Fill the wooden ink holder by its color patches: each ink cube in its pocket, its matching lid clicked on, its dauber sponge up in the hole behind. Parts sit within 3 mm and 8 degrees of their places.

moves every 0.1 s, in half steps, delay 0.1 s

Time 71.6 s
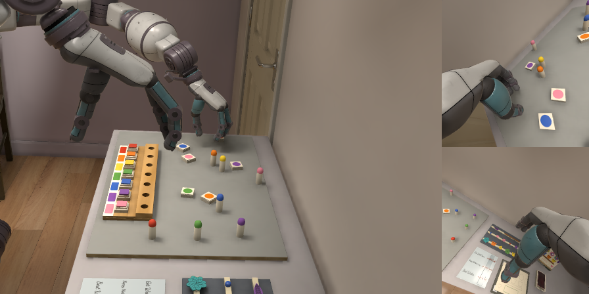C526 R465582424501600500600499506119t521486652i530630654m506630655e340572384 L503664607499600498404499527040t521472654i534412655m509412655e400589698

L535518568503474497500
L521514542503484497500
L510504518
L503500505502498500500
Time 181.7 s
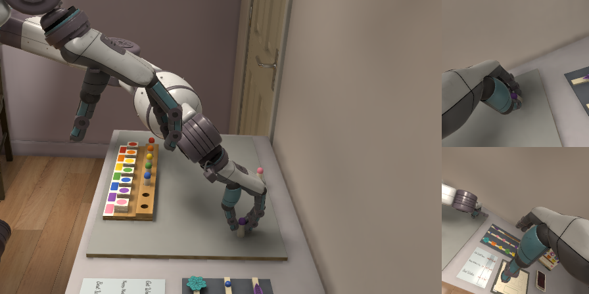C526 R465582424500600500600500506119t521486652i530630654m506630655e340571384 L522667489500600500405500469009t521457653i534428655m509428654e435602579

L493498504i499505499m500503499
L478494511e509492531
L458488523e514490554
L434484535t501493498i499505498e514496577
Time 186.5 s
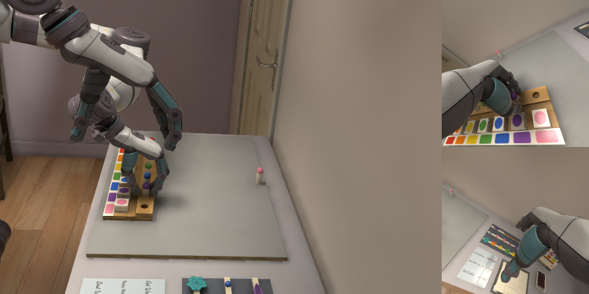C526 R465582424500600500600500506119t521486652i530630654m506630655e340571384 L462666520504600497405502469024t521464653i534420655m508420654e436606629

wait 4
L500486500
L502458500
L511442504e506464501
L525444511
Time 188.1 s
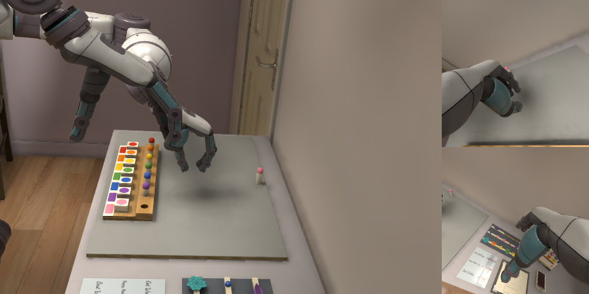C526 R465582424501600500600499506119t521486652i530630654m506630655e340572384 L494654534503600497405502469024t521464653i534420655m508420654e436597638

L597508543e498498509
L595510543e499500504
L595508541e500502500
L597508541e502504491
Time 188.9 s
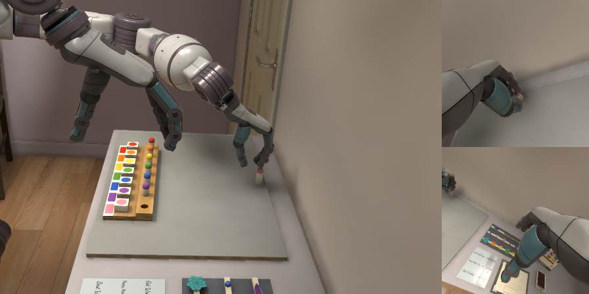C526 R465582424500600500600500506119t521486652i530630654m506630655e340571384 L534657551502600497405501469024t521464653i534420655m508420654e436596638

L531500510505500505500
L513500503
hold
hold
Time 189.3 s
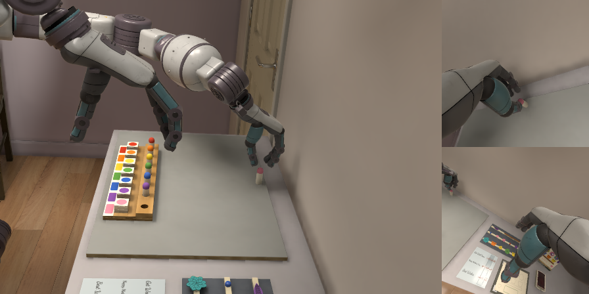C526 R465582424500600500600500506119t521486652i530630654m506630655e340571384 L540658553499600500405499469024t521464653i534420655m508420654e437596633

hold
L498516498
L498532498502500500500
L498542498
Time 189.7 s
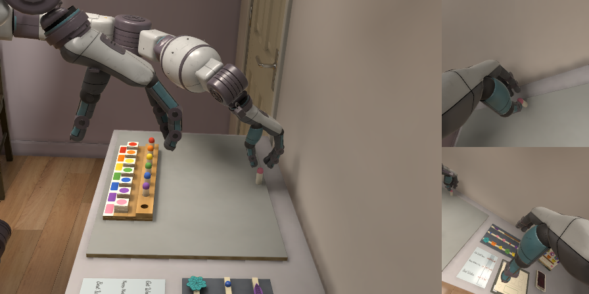C526 R465582424501600500600499506119t521486652i530630654m506630655e340571384 L539660553499600500405499469024t521464653i534420655m508420654e437596633

L500540500
L500532502
L500518500e498504500
L500508500e500496500
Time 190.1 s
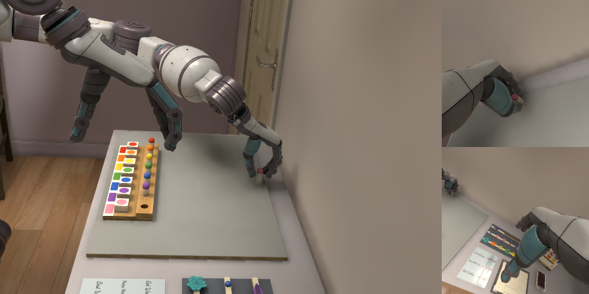C526 R465582424500600500600500506119t521486652i530630654m506630655e340572384 L539667553500600500405500469024t521464653i534420655m508420654e437601632

hold
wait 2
Lt500496500i499504500m501502501
Lt500494500i500506500m501504501
Li500506500m500505500
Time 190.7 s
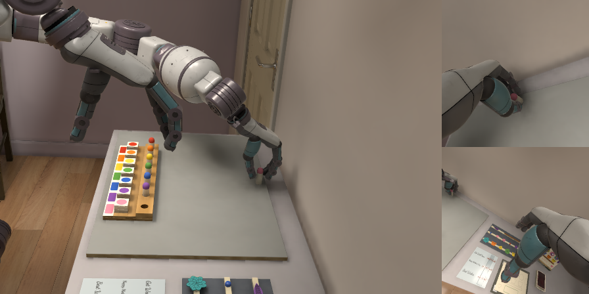C526 R465582424500600500600500506119t521486652i530630654m506630655e340571384 L539668553500600500405500469023t521463653i534420655m509420654e437600632

Lt500495500i500506500m500506500
Lt500496500i500506500m500506500
Lt500495500i500506500m500505500
Lt501498499i499502499m500501499
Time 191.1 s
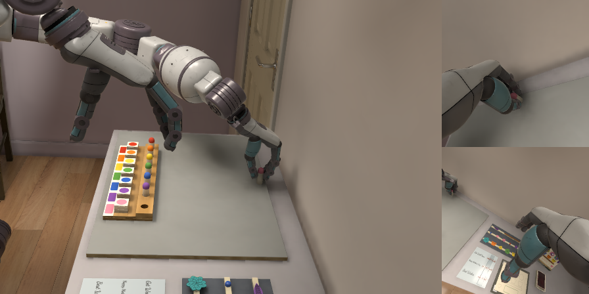C526 R465582424501600500600499506119t521486652i530630654m506630655e340571384 L539668553500600500405500469010t521457654i534428655m509427655e437600632

Lt501495498i499503498m500502498
Lt501491497i499504498m500503498
Lt501489497i499505498m499504498
L491498496t501490497
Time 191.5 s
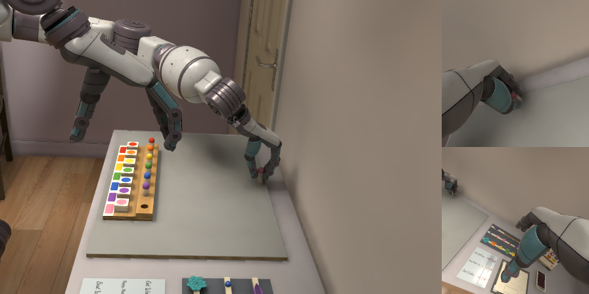C526 R465582424500600500600500506119t521486652i530630654m506630655e340571384 L539668553500600500405500469008t521457653i534429655m509428654e437600632

L479494486
L458490474
L436484458
L422482451e499494506
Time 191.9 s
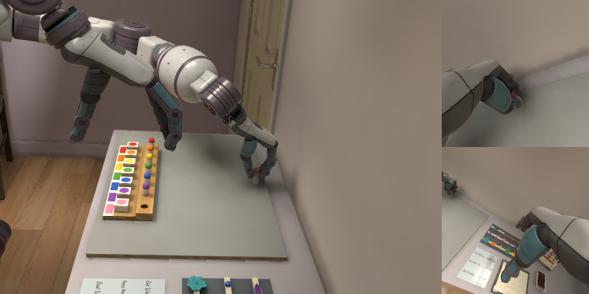C526 R465582424500600500600500506119t521486652i530630654m506630655e340572384 L535667551500600500405500469007t521455653i534429655m508428654e437600633

L417482448500500500500e500490502
L415482447e502490498
L415484447e503492493
L417484448
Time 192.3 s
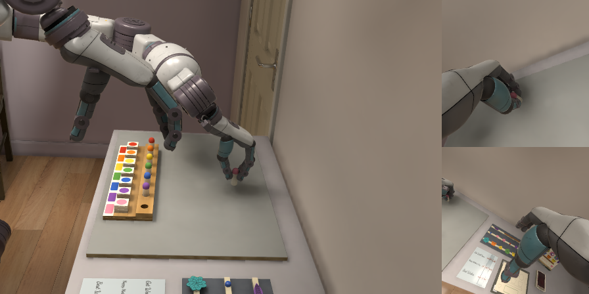C526 R465582424500600500600500506119t521486652i530630654m506630655e340571384 L518663540501600500405501469007t521455653i534429655m508428654e437599634

L417484448
L417486446e505498476
L415490445e506498470
L415494447e505502468
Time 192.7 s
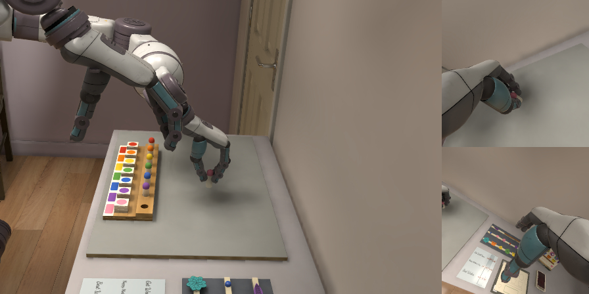C526 R465582424500600500600500506119t521486652i530630654m506630655e340571384 L500659530501600500405501469007t521455653i534429655m508428654e437599631

L415500447e505508464
L417502446e504510462
L417500448e505506456
L417502448
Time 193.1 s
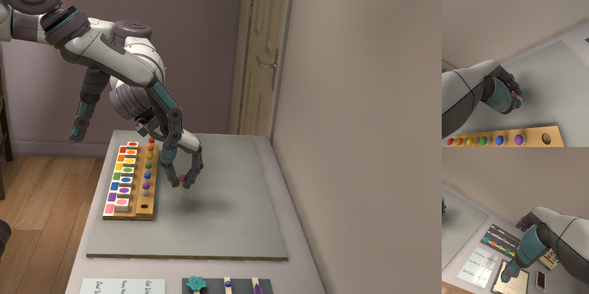C526 R465582424500600500600500506119t521486652i530630654m506630655e340571384 L482659519501600500405501468007t521455653i534429655m508428654e438600624

L422506449
L434510459
L453510471e500508471
L474508485
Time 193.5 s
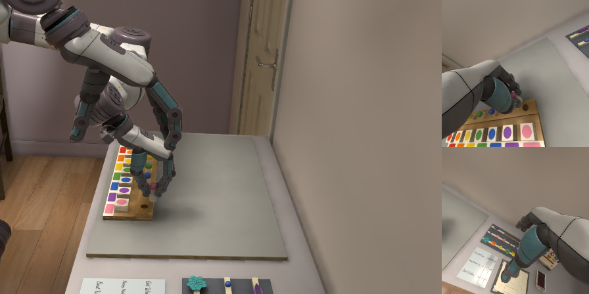C526 R465582424500600500600500506119t521486652i530630654m506630655e340571384 L466660508501600500405501469007t521455653i534429655m508428654e439603615

L491502494
L498502498498500502500
hold
hold
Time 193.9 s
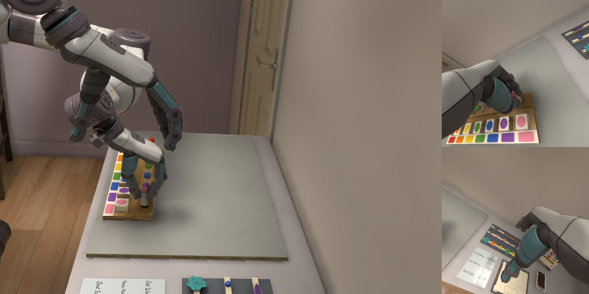C526 R465582424500600500600500506119t521486652i530630654m506630655e340571384 L462661506500600500405500469007t521455653i534429655m508428654e439604613

L506502501494500511500
L509504502490500521500t500492498i499506498
L509506502492500518500
L504508501497500507500
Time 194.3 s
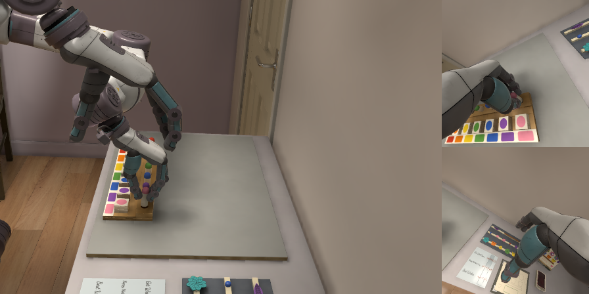C526 R465582424501600500600499506119t521486652i530630654m506630655e340572384 L463661506492600496405491469007t521455653i534429655m508428654e438606615

L502506500500500498500
L498504500502500491500
L494504499505500485500
L491508496506500480500
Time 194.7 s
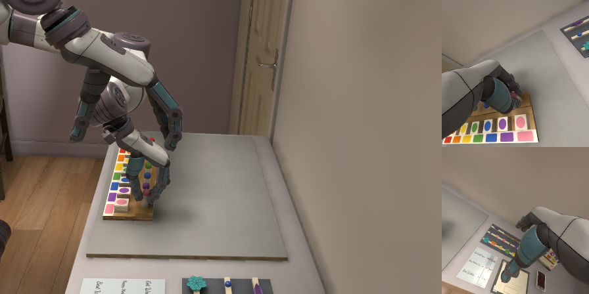C526 R465582424501600500600499506119t521486652i530630654m506630655e340571384 L463662506491600496406490469007t521455653i534429654m508428654e438607616

L493514497505500485500e503492485
L496518499
hold
hold
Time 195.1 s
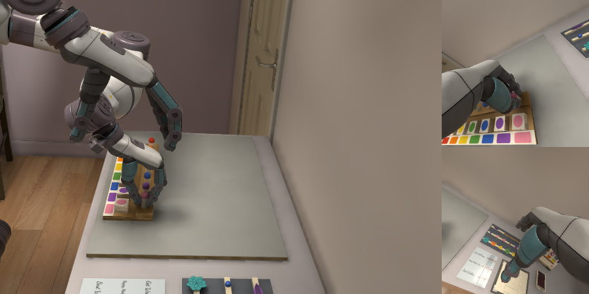C526 R465582424500600500600500506119t521486652i530630654m506630655e340571384 L462665506502600499405501469007t521456653i534429654m508428654e438606614

L500500500
hold
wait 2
L500502500t500496499i499503500m500502500
Lt500501500i500501500m500501500
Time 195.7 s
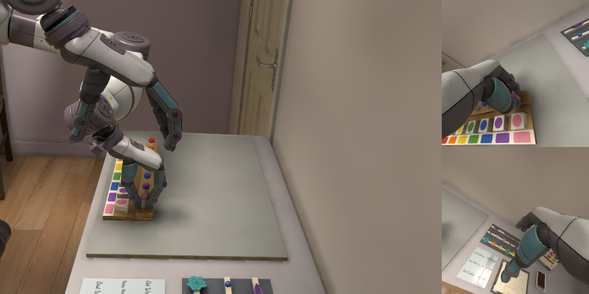C526 R465582424501600500600499506119t521486652i530630654m506630655e340571384 L462665506501600499405501469007t521456653i534429654m508428654e438606614

L500502500i500499500m500499500
hold
Lt500500499i500498500m500498500
L500498500t500501500
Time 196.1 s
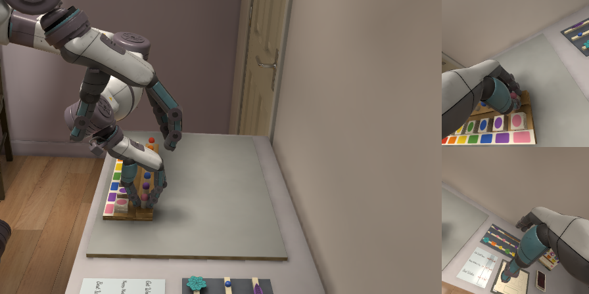C526 R465582424501600500600499506119t521486652i530630654m506630655e340571384 L462666506501600499405501469010t520457653i534428655m508427654e438607614

L498484500t500505500i500494500m500495500
L496466499t501508500i500489499m500490499e504478499
L485444499t501510500i499489500m500489500e509440496
L475430497t501511500i499489500m501489500e513402493
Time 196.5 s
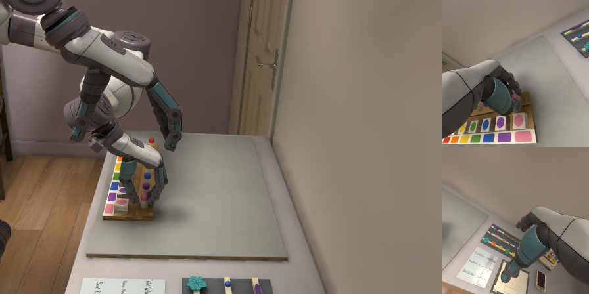C526 R465582424500600500600500506119t521486652i530630654m506630655e340571384 L462662506501600499405501469020t521462653i534422654m508421654e438605614

L465422497t500511500i500490500m501490500e510382492
L460422496t500511500i500490500m500490500e505378487
L460422496t500510500i500491500m500491500e497374488
L461422498e493394485
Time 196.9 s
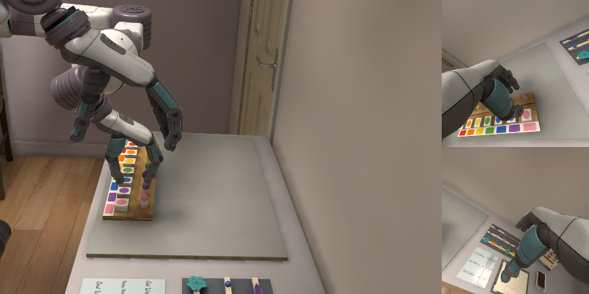C526 R465582424500600500600500506119t521486652i530630654m506630655e340571384 L455647506502600498405501469048t521475653i534408654m509407654e441582612

Re500500500 L463424498t500504500m500498500e487396488
L463438498e488418490
L477444497502500502500e487432488
L483468497503500505500e491454494
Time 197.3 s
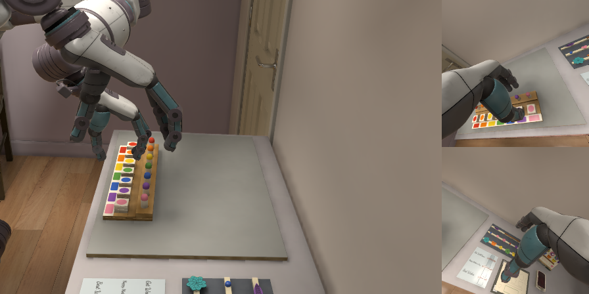C526 R465582424500600500600500506119t521486652i530630654m506630655e340571384 L447632505502600499405501469060t521482653i534402654m509402654e438561610

L494484499
hold
hold
hold
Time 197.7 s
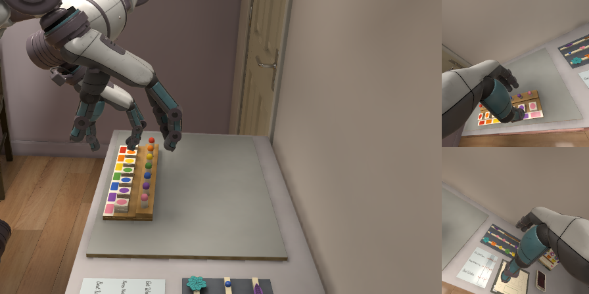C526 R465582424500600500600500506119t521486652i530630654m506630655e340572384 L445627505500600500405500469060t521482653i534402654m509402654e437555609

hold
hold
hold
hold
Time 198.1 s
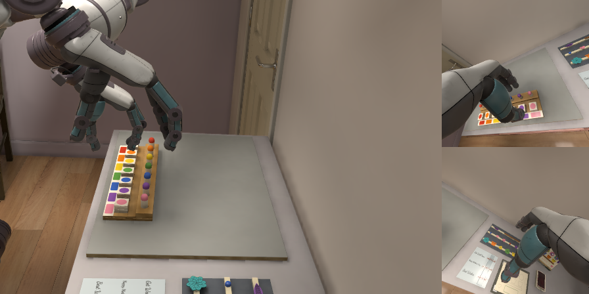C526 R465582424501600500600499506119t521486652i530630654m506630655e340571384 L445627505500600500405500469060t521482653i534402654m509402654e437555609

hold
hold
hold
hold
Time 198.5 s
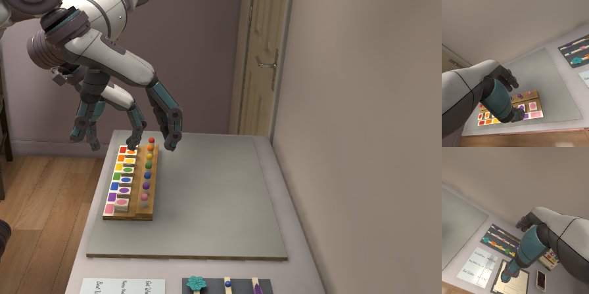C526 R465582424500600500600500506119t521486652i530630654m506630655e340572384 L445627505500600500405500469060t521482653i534402654m509402654e437555609

done
